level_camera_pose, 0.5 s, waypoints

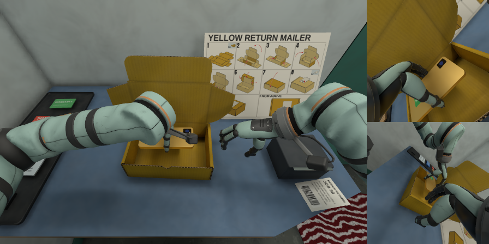R 130 356 231, -13 99 4, -93 -14 34, 45, tips 12 11 104, 17 68 106, 4 68 105. L -44 386 295, -1 100 0, -5 0 -100, 65, tips 13 1 106, 18 -77 106, 3 -77 106. Base. Head 0 35. Camera 1285, 0 74 67, 100 0 0
R533589308487599504407486534045t500500500i500500500m500500500 L489597324499600500495500400065t500500500i500500500m500500500 B500500500 E500500

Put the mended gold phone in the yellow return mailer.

R532589308487599504407486534045t500501500 L491616324499600500495500400050t499481501i499513500m500507500
